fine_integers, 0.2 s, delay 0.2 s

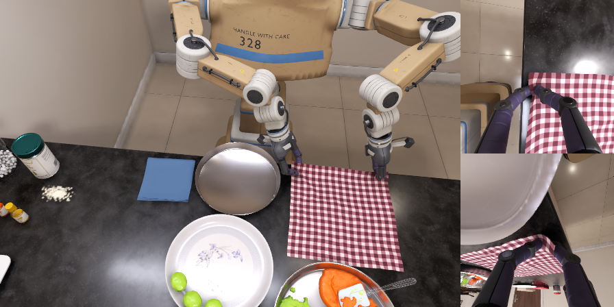R 461 112 19, 24 43 -87, -87 49 1, 0, tips 0 1 144, 0 13 149. L 443 360 20, 13 29 -95, 98 8 16, 0, tips 0 1 146, 0 -11 149. Camera 1024 -19 867, -58 -7 -81, -11 99 0
46053,11214,1919,-13474,23200,3590,0,0,113,14445,0,1296,14922,44276,36024,1995,-20035,-22344,-4668,0,0,111,14569,0,-1108,14861

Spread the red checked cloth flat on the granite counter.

46069,11232,1908,-13474,23202,3595,2211,0,-2799,14644,0,2897,14622,44313,36019,2053,-20047,-22356,-4647,2032,0,2538,14680,0,-2917,14664
